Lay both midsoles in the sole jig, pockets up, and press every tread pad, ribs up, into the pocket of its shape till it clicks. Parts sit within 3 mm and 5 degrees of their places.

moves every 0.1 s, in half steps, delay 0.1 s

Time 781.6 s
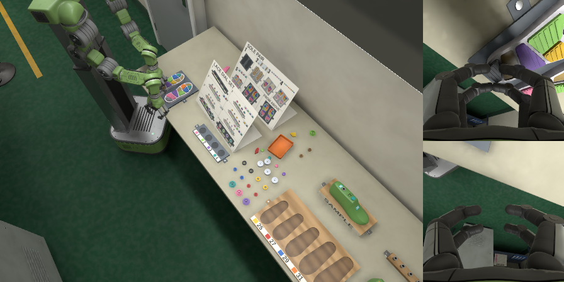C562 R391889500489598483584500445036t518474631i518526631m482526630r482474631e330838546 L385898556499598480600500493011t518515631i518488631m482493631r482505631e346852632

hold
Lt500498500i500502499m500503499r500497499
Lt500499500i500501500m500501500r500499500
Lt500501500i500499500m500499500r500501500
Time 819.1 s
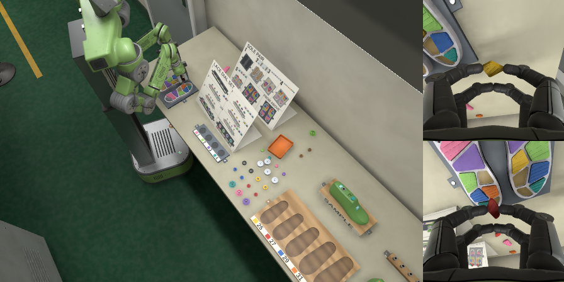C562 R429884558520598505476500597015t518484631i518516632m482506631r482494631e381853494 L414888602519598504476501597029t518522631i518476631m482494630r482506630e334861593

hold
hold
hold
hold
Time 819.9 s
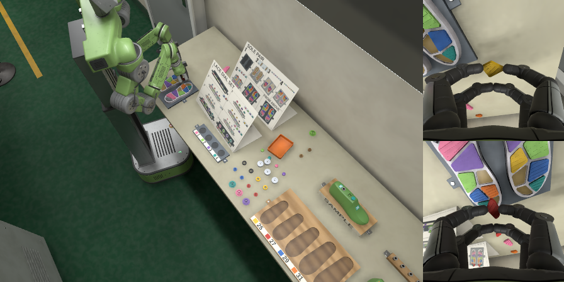C562 R429884558520598504480500598015t518484631i518516632m482506631r482494631e381853495 L416888602519598504476501597029t518522631i518476631m482494630r482506630e335862593

R517500499500550500500 L567498526
R519508500500562500500 L585500536
R517518499500566500500 L592500540
R515528500500558500500 L587500536
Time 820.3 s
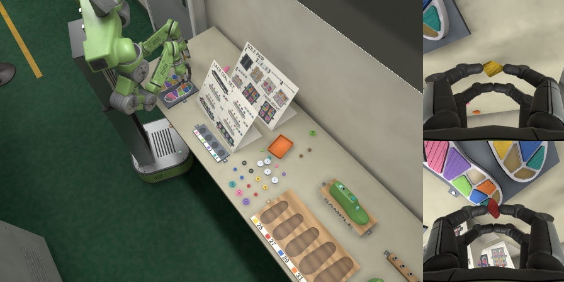C562 R433885558520598496519500598015t518484631i518516632m482506631r482494631e383850498 L431889608519598504476501597030t518522631i518476631m482494630r482506630e349863594

R510534501500548500500 L576500533
R504534499501530498500 L552498521503500499500
R501532498503514499500 L530498512
R497524497 L510498503
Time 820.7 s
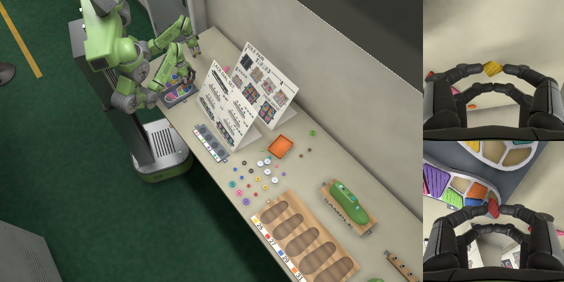C562 R435892558518598490547500588015t518484631i518516632m482506631r482494631e385849500 L446889615518598505476500597029t518522631i518476631m482494630r482506630e366862597

R496514499t500502499i500494496 L500498500
R498504499500500500500
R500500500
hold
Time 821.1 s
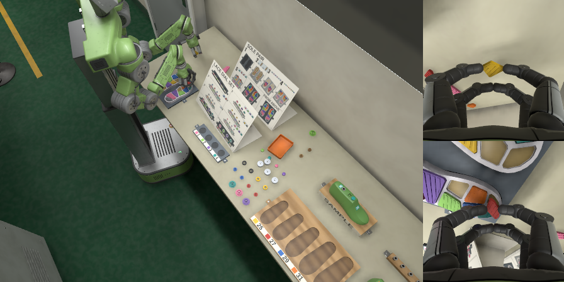C562 R435895558517598490548500587016t518483631i518515631m482506631r482494631e384850500 L446889615519598505476500597029t518522631i518476631m482494630r482506630e367862597

hold
hold
hold
R496498499 L496498499
R494498498
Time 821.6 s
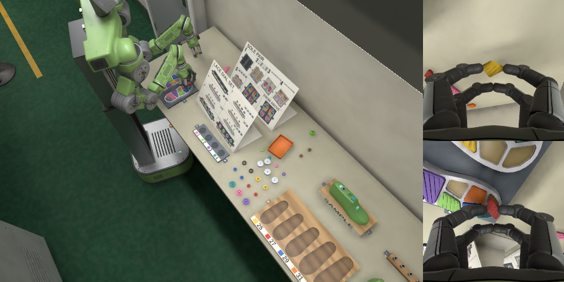C562 R435895558517598490548500587016t518483632i518515630m482506631r482494631e384850500 L446889615519598505476500597029t518522631i518476631m482494630r482506630e367862597

hold
hold
hold
R499500502500498500500
R499500504
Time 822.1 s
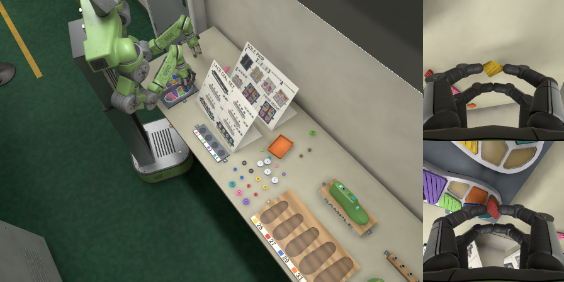C562 R434895558517598490548500588016t518483632i518515630m482506631r482494631e384850500 L446889615519598505476500597029t518522631i518476631m482494630r482506630e367862597

R497504503500498500500
R497508501
R498508499e500510500
R499506497e500510500
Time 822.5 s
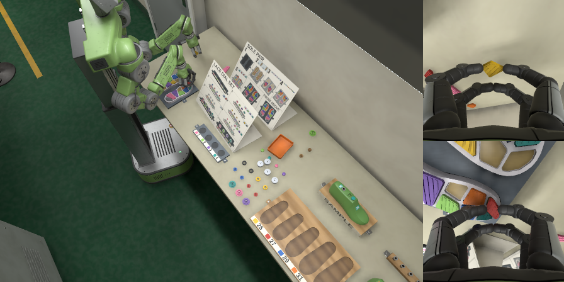C562 R434896558517598491547500588016t518483632i518515630m482506631r482494631e384851500 L446889615519598505476500597029t518522631i518476631m482494630r482506630e367862597

hold
R498500499
hold
Rt500504498i500496499
Rt500503498m500497498r500503498
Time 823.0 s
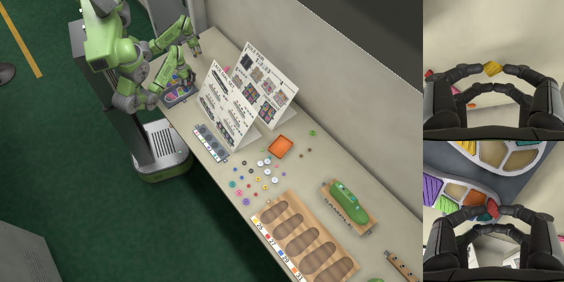C562 R434897558517598491547500588016t518483631i518515630m482506631r482494631e384852500 L446889615519598505476500597029t518522631i518476631m482494630r482506630e367863597

Rt500501499i500499499m500499499r500501499
Rt500499500i500500499m500501500r500499500
Rt500498500i500501499m500501500r500499500
R498498499t500497500i500502500m500502500r500498500
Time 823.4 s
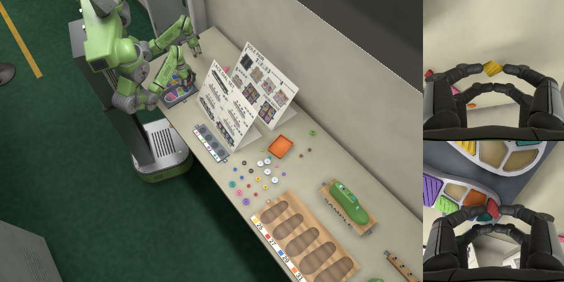C562 R434897558517598491547500588016t518483631i518515630m482507631r482493631e384852500 L446889615519598505476500597029t518522631i518476631m482494630r482506630e367863597

R498494499t500496500i500503500m500503500r500497500
R498490499t500495500i500506500m500507500r500493500
R498490499i500506500m500512500r500488500
Rt500500499i500503500
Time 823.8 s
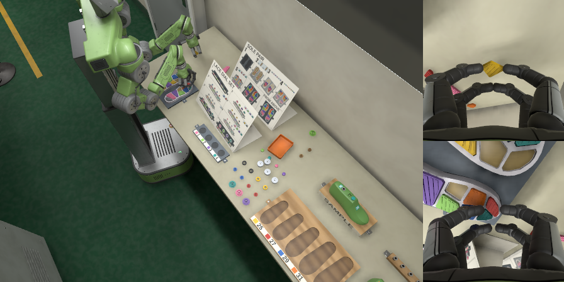C562 R434896558517598491547500588025t518478631i518519630m482512631r482488631e384852500 L446889615519598505476500597029t518522631i518476631m482494630r482506630e367863597

Rt500502500
Rt500502500i500499500
R499500497t500506500i500497500m500497500r500504500
R507500492t500507500i500495500m500495500r500505500
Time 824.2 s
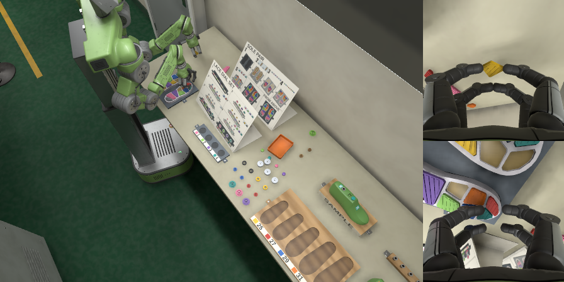C562 R434896558517598491547500588024t518480631i518520630m482519631r482480631e384851500 L446889615519598505476500597029t518522631i518476631m482494630r482506630e367863597

R513500485t500505500i500495500m500495500r500505500
R510500488t500503500i500495500m500495500r500505500
Rt500502500i500495500m500495500r500505500
R498500499t500502500i500495500m500495500r500505500
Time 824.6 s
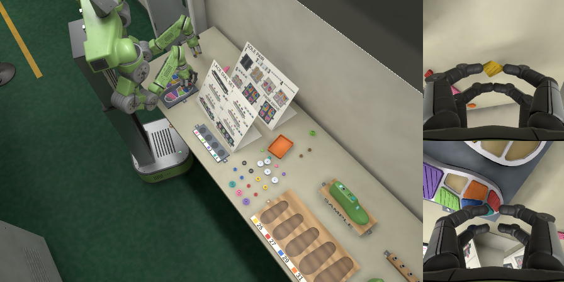C562 R437896556517598491547500588013t518486631i518515630m482514631r482486631e384852500 L446889615519598505476500597029t518522631i518476631m482494630r482506630e367863597

R498502499t500503500i500495500
R498506499t500501500i500499500m500499500r500501500
R498512499t500501499i500497499m500496498r500504498
R496520499t500501500i500499500m500499500r500501500
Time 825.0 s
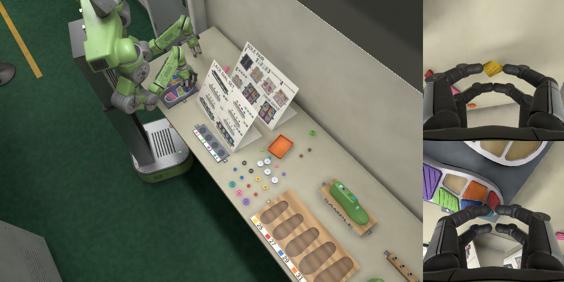C562 R437897557517598491547500588007t518488631i518511630m482510631r482490631e384852500 L446889615519598505476500597029t518522631i518476631m482494630r482506630e367863597

R495528496t500501500i500498500m500498499r500502499
R495534494t500500501i500498501m500498499r500503499
R496540492i500500502
R497538491m500498499 L500500500
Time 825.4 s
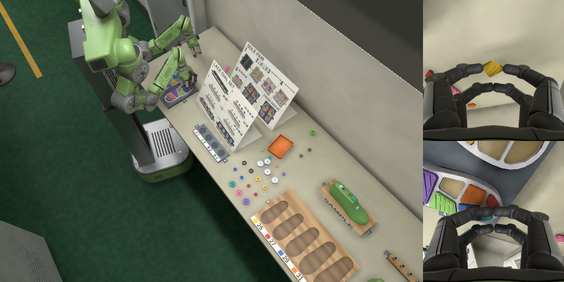C562 R436899557517598492547499588000t518492625i518506625m482508630r482493630e384853500 L446888615519598505476500597029t518522631i518476631m482494630r482506630e367862597

Rr500501499
R497534491
hold
R497532491i500501505
R497524491t500494506i500505506m500504500r500496500
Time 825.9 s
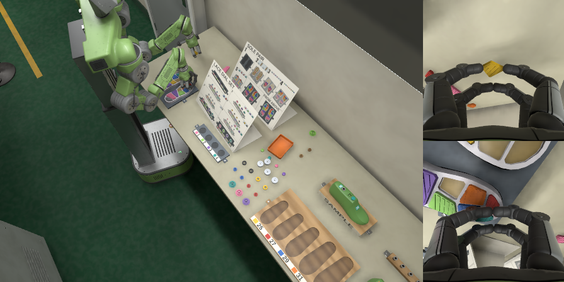C562 R436899557516598493547498588000t518492624i518507624m482507629r482493629e384853499 L446889615519598505476500597029t518522631i518476631m482494630r482506630e367863597

R497516491t500487507i500513506m500512501r500487501
R497502491t500483506i500518506m500518501r500482501
R498490493t500482507i500520507m500515501r500485501
R503486499497498497500t500485506i500518506
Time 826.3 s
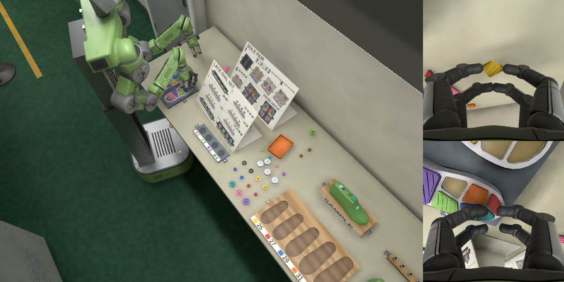C562 R436898556516598492547500588019t518482628i518517627m482520630r482480630e384853499 L446889615519598505476500597029t518522631i518476631m482494630r482506630e367863597

R510488503t500489504i500509502
R522486511499496497500t500493503i500501500
R536478520501494498500t500498500i500498499
R552470527500492500500t500504498
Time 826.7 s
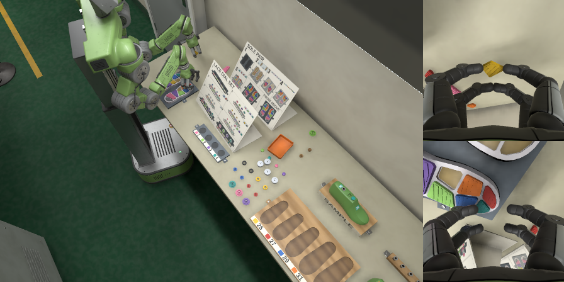C562 R440895558518598491545500589044t518468633i518528631m482526631r482474630e385852502 L446889615519598505476500597029t518522631i518476631m482494630r482506630e367863597

R567462534500492500500t500505498i500498500
R578454539500490500500t500504499i500499500e556488562 Le500498500
R586450540502488501500
R593448538503486499500
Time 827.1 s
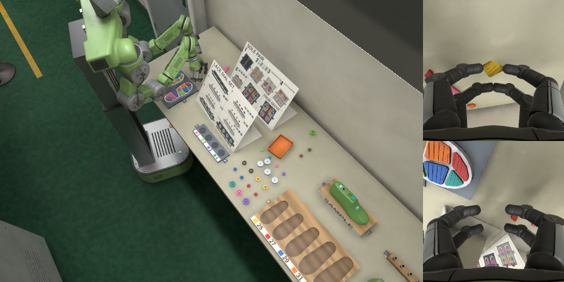C562 R455887566517598492539501592037t518473631i518526631m482526631r482474630e395849513 L446889615519598505476500597029t518522631i518476631m482494630r482506630e367862597

R596446535501486498500 L497500497
R596442527501486498500 L494500486498502499500
R598440516501486498500 L488498471498506499500
R597438504501484498500 L476498442500514500500
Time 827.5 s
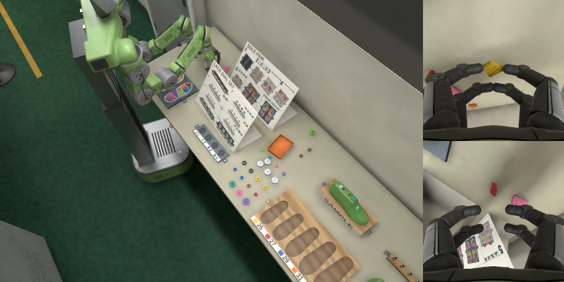C562 R476875573517598494529501596037t518474631i518526631m482526631r482474630e411842526 L446889613519598504477501597029t518522631i518476631m482494630r482506630e366862597

R593434490501484498500 L467500414500520500500
R585430470501486496500 L457500390500524500500
R577428451501488496500 L452498375500526500500
R565428435501492496500e538452481 L449498370500528500500
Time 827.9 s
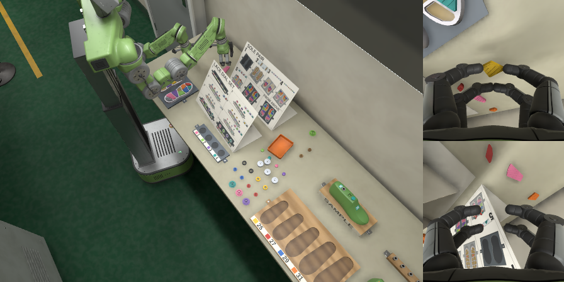C562 R496861569518598496519501598037t518474631i518526631m482526631r482474630e426831531 L438889594520598502492500600029t518522631i518476631m482494630r482506630e359863595

R553430425500494494500e528454471 L451500371497528501500
R544432415500496494500e517456466 L451502371497528501500e493500502
R535436408500496494500 L452504375497528501500
R529440402498498493500e506464460 L457510392498524499500
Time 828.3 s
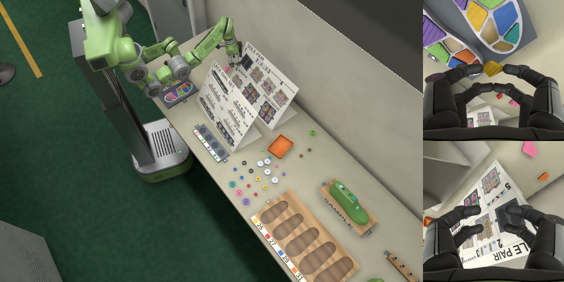C562 R509844550523597497514499599037t518474631i518526631m482526631r482474630e433819523 L427889563520598498515499599029t518522631i518476631m482494630r482506630e353863595

R523446400498502493500 L465516413497520501500
R514450395498502493500 L478522445497514501500
R509456392498504493500 L488524471
R504466390498504493500 L495520490498502499500
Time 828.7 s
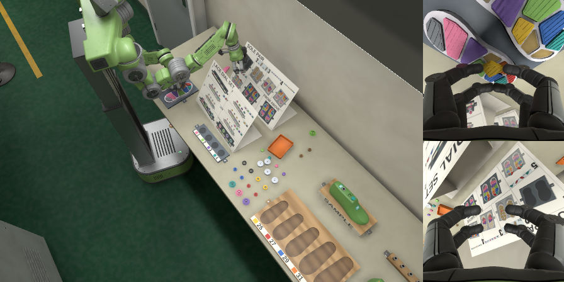C562 R513834527527596496515500599037t518474631i518526631m482526631r482474630e433814513 L422894550519598496525500597029t518522631i518476631m482494630r482506630e354865595

R498474388498504493500e498508455 L497512497
R491484384498506493500e492514453
R487490383497508495500e488514452
R480498385497508495500e487518456 Le500494500
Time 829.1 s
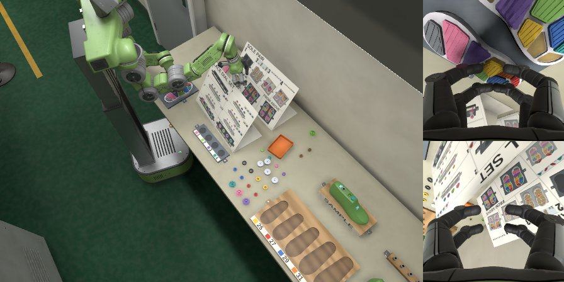C562 R513830505531595495518499598037t518474631i518526631m482526631r482474630e431816505 L421895550519598495525500597029t518522631i518476631m482494630r482506630e354867595

R473510386497508497500
R465524392498508499500
R458538401499510502500
R453554411501512504500
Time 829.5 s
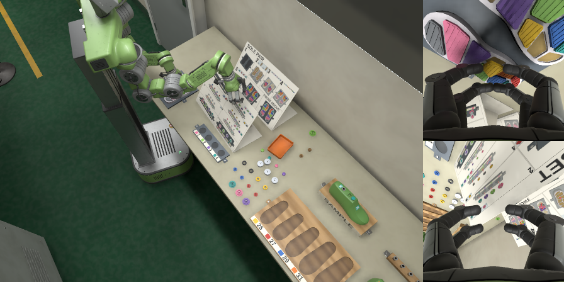C562 R507834481533594492524500597037t518474631i518526631m482526631r482474630e427821496 L421895550519598495525500597029t518522631i518476631m482494630r482506630e354866595

R450568421500512506500
R449580431500512506500
R450588440500512506500
R452592447502512507500
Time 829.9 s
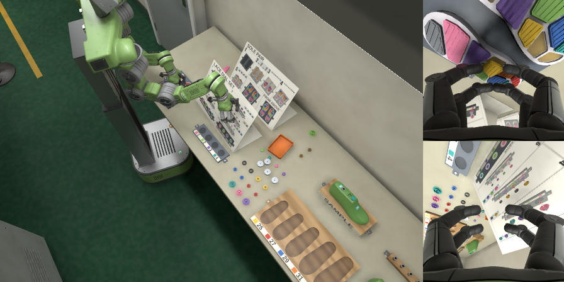C562 R495852463527596491533500594037t518474631i518526631m482526631r482474630e417834490 L421895550519598495525500597029t518522631i518476631m482494630r482506630e354866595

R453592451502512507500
R454592454502512507500
R458586459502510507500
R474554475
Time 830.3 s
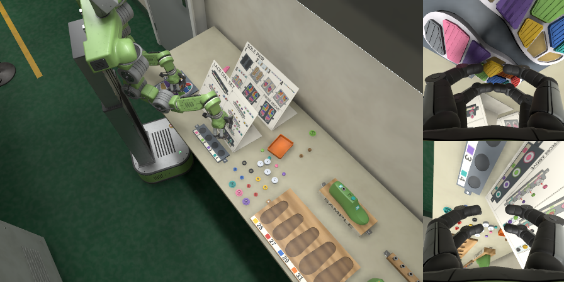C562 R487870454522597491540499592037t518474631i518526631m482526631r482474630e411842489 L422895550519598495525500597029t518522631i518476631m482494630r482506630e354866595

hold
R496498501
hold
hold
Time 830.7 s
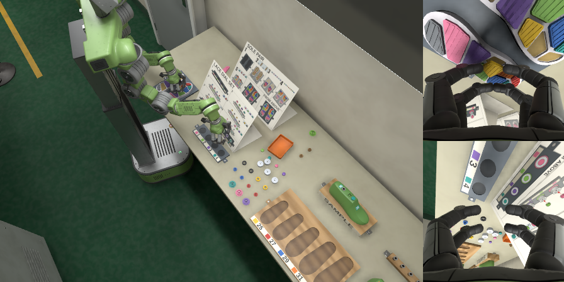C562 R485875451521597491541500591037t518474631i518526631m482526631r482474630e409845489 L422895550519598495525500597029t518522631i518476631m482494630r482506630e354866595

hold
L497500501
R499496504 L499500504
hold
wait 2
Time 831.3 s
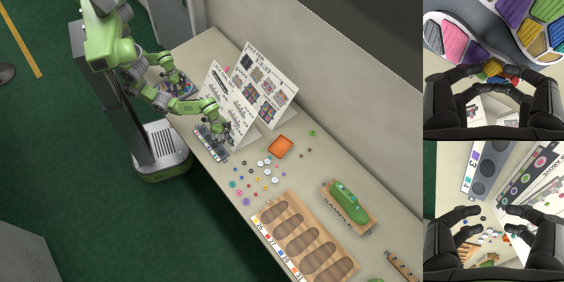C562 R485874452521597491541500591037t518474631i518526631m482526631r482474630e409845489 L422895550519598495525500597029t518522631i518476631m482494630r482506630e354866595

R483530486499506502500 Le504510495
R469560471501508503500
R469562471503508503500 L498498499
R476544478501506503500
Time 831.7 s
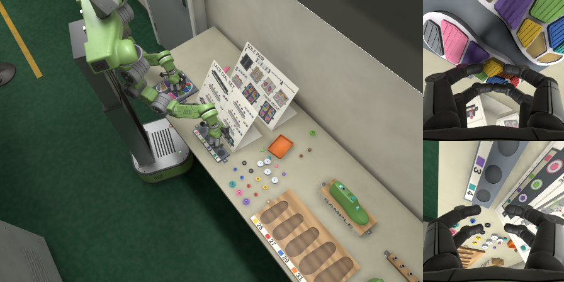C562 R481883448519598491545500589037t518474631i518526631m482526631r482474630e407849489 L422895550519598495525500597029t518522631i518476631m482494630r482506630e354868595

R483528486499504502500
R489516494 L497500501
hold
R497500501
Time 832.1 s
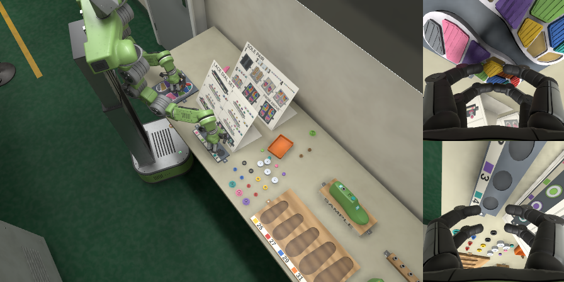C562 R478889445518598490547500588037t518474631i518526631m482526631r482474630e405852488 L422895550519598495525500597029t518522631i518476631m482494630r482506630e354868595

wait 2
L497500503
L496502507500502500500
L496504507
L496506505
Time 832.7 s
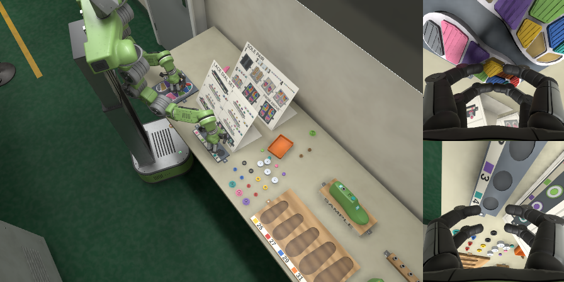C562 R479889445518598490547500588037t518474631i518526631m482526631r482474630e405852489 L421896550519598495526500597029t518522631i518476631m482494630r482506630e354868595

L497508503
L497506501
hold
hold
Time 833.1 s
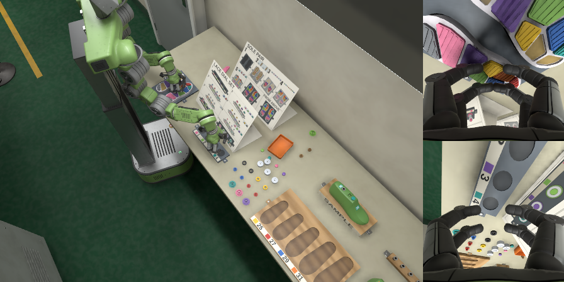C562 R479889445518598490547500588037t518474631i518526631m482526631r482474630e405852489 L421897551519598495526500596029t518522631i518476631m482494630r482506630e353868596

Lt500497499i500504499m500502499r500498499
Lt500499500i500501500m500501500r500499500
Lt500501500i500499500m500499500r500501500
Lt500502500i500498500m500499500r500501500
L497496501t500503500i500497500m500498500r500502500
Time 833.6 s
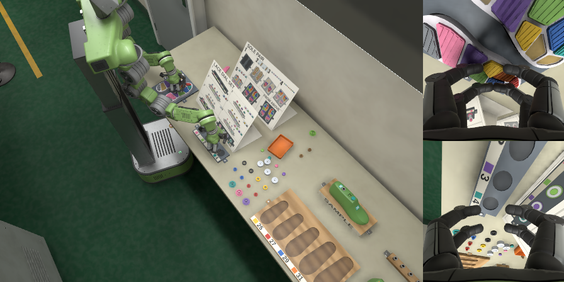C562 R479889445518598490547500588037t518474631i518526631m482526631r482474630e405852489 L421897551519598495526500596030t518522632i518476631m482493631r482507630e353868596

L497492501i500496500m500497499r500503499
L497492501t500504499i500494500m500491500r500509500
Lt500508499i500490504m500481500r500519500
Lt500505501i500493503
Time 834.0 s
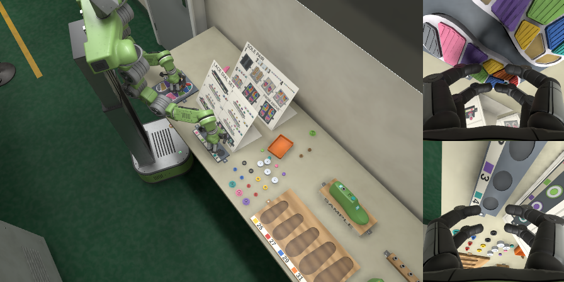C562 R479889445518598490547500588037t518474631i518526631m482526631r482474630e405852489 L421896551519598495526500597037t518525631i518472631m482489630r482511630e353868596

Lt500500499i500498500
L500500500t500501499i500502496m500505500r500495500
L507498498t500499499i500505497m500505500r500495500
L512498495t500499500i500504498m500505500
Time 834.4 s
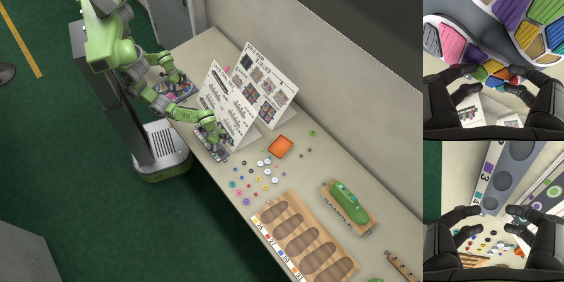C562 R479889445518598490547500588037t518474631i518526631m482526631r482474630e405852489 L421896551519598495526500597046t518530630i518467632m482475631r482525630e353868596

L508498496t500497500i500505500m500505500r500495500
L501500498t500494500i500505500m500505500
Li500505500m500505500r500495500
L497500501t500495500i500505500m500505500r500495500
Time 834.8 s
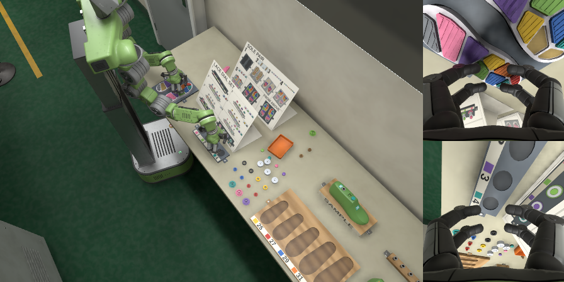C562 R479889445518598490547500588037t518474631i518526631m482526631r482474630e405852489 L423896550519598495526500597038t518527630i518473631m482482631r482518630e355868594

Lt500496500i500505500m500505500r500495500
L497500501t500496500i500505500m500505500r500495500
Lt500496500i500505500m500504500r500495500
L497502501t500495500i500505500r500497500
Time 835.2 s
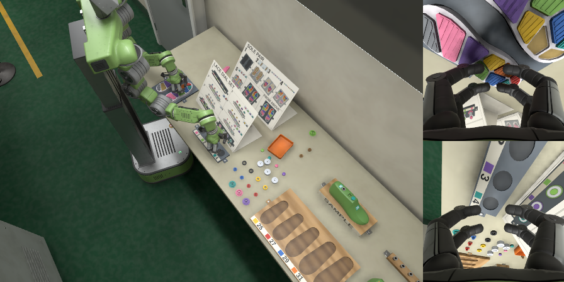C562 R479889445518598490547500588037t518474631i518526631m482526631r482474630e405852489 L423896550519598495526500597025t518520630i518479631m482488631r482512630e355868594

L497506501t500495500i500505500
L497512501t500495500i500505500
L497520503t500495500i500505500
L494530505i500504501
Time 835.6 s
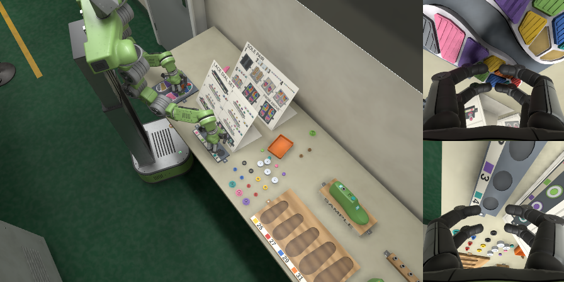C562 R479889445518598490547500588037t518474631i518526631m482526631r482474630e405852489 L423897550519598495526500596013t518514630i518485630m482490631r482510630e355868595

L494536505t500498502i500503502
L494540505t500504503i500497503m500502499r500499499
L494540506t500502503i500500502m500504498r500496498
hold
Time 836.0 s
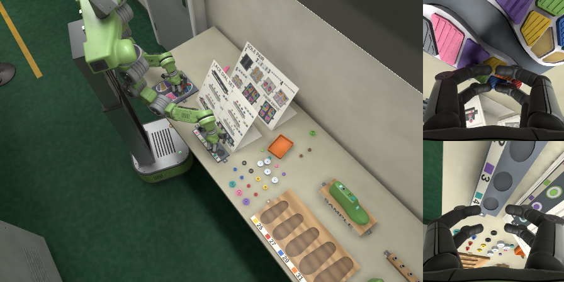C562 R478888445518598490547500588037t518474631i518526631m482526631r482474630e405852489 L423899550519598494526501596004t518510625i518490626m482490630r482510630e355869595

hold
hold
L493526508i500499506r500499500
L493516508t500504507i500497506m500497501r500503501
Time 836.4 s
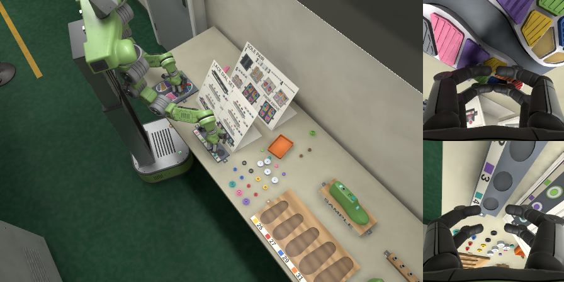C562 R478889445518598490547500588037t518474631i518526631m482526631r482474630e405852489 L423899550518598494526501596005t518511624i518490624m482493629r482507629e355869594

L494494506t500509506i500491506m500490501r500510501
L494474506t500513505i500488505m500485501r500515501
L505458512499502496500t500512504i500488504m500487501r500513501
L517454518499504497500
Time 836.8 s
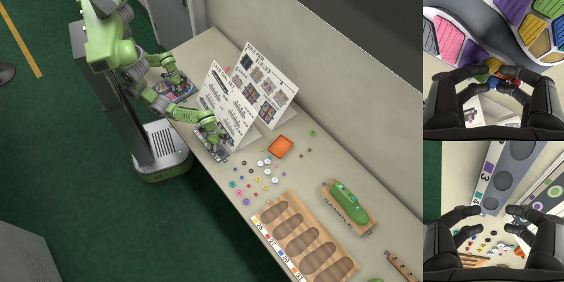C562 R479889445518598490547500588037t518474631i518526631m482526631r482474630e405852489 L423897550518598495526500597019t518518629i518483629m482485630r482515630e355868594

L538470533501506498500t500501500
L558486548501510498500i500499500
L577496560500514500500
L593498565500516500500
